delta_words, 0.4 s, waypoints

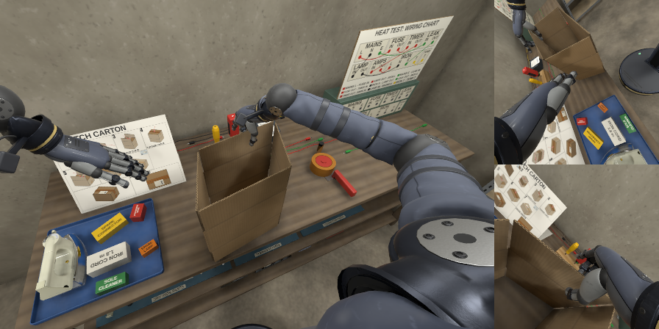R -5 459 537, -5 100 7, -60 -9 79, 51, tips 15 16 124, 21 103 125, 4 61 125, -12 62 122, -28 90 109. L -341 402 290, -27 95 -13, -85 -30 -44, 29, tips 55 -104 75, 26 -144 96, 4 -153 102, -18 -145 97, -40 -123 85. Base. Head -28 48. Camera 781, 0 74 67, 100 0 0

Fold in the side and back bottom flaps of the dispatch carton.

R right 0 close 3t500500500i500500500m500492500r500492500l500500500 L right 0 close 1t500500500i500500500m500500500r500500500l500501499 B500500500
